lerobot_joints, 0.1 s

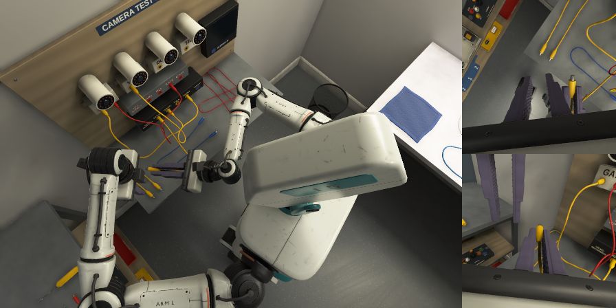R joints 80 8 -90 124 11 -89 -95, 461 127 222, 83 44 -34, 47 -88 0, 12. L joints 107 41 -85 97 105 -104 -88, 457 198 242, 1 0 -100, 56 -83 0, 26. Torso joints 343. Base. Camera 149 198 1038, 16 -30 -94, -82 -57 4
{"right_j1.pos": 79.5, "right_j2.pos": 8.4, "right_j3.pos": -89.9, "right_j4.pos": 123.7, "right_j5.pos": 10.8, "right_j6.pos": -88.7, "right_j7.pos": -95.0, "right_grip.pos": 10, "left_j1.pos": 106.9, "left_j2.pos": 41.4, "left_j3.pos": -84.8, "left_j4.pos": 96.6, "left_j5.pos": 104.5, "left_j6.pos": -104.5, "left_j7.pos": -88.1, "left_grip.pos": 20, "t1.pos": 342.7, "forward.pos": 0.0, "left.pos": 0.0, "turn_left.pos": 0.0}

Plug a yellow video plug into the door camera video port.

{"right_j1.pos": 81.4, "right_j2.pos": 11.9, "right_j3.pos": -86.4, "right_j4.pos": 127.8, "right_j5.pos": 13.9, "right_j6.pos": -97.7, "right_j7.pos": -94.0, "right_grip.pos": 0, "left_j1.pos": 106.8, "left_j2.pos": 41.4, "left_j3.pos": -84.8, "left_j4.pos": 96.5, "left_j5.pos": 104.6, "left_j6.pos": -104.5, "left_j7.pos": -88.2, "left_grip.pos": 21, "t1.pos": 342.7, "forward.pos": 0.0, "left.pos": 0.0, "turn_left.pos": 0.0}
